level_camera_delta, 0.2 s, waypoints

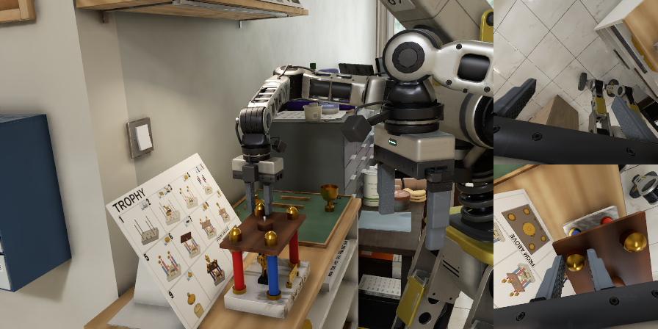R 8 366 992, 0 100 0, 87 0 -50, 33. L 196 230 542, 0 100 0, -18 0 98, 110. Base. Camera 535, -2 25 97, 100 6 0

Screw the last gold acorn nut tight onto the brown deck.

R500501500500500500500 L500500500 B500500500
